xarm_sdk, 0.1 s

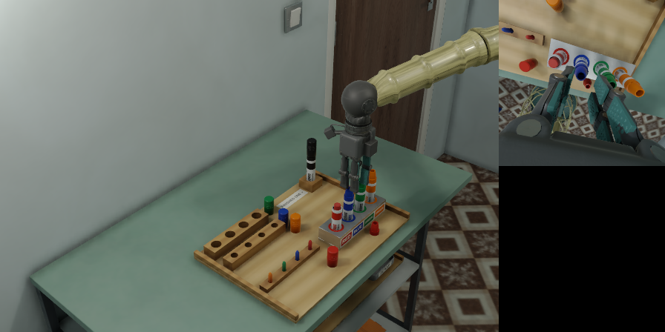R 689 -181 179, -1 0 -100, -5 -100 0, 32. Camera 42 979 1105, 54 -63 -56, -77 -64 -3
arm.set_servo_cartesian([689.0, -180.6, 178.7, 179.9, 0.5, -2.9])
arm.set_gripper_position(246)

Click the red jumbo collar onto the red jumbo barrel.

arm.set_servo_cartesian([655.2, -195.6, 176.2, 179.9, 0.6, -3.0])
